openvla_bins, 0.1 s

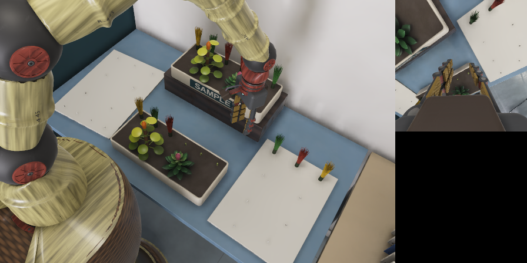R 140 -27 1069, -4 58 81, 42 75 -51, 46. Base. Camera 1053, 3 -58 -82

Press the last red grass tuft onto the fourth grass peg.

147 133 129 128 124 122 89 128 128 128
